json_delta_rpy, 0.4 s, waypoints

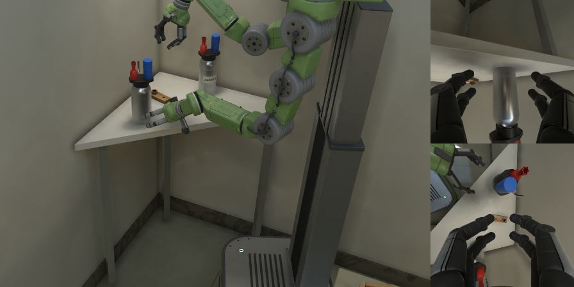R 489 -319 1127, 32 -4 -95, 88 -36 31, 26, tips 19 -21 147, 18 21 147, -18 21 147, -18 -21 147. L 501 -180 883, 55 -56 -61, 74 67 6, 100, tips 18 58 147, 18 -57 147, -18 -58 147, -18 58 147. Base. Camera 359 1517 1942, -3 -82 -57, -100 0 6

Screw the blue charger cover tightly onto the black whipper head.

{"done": true}
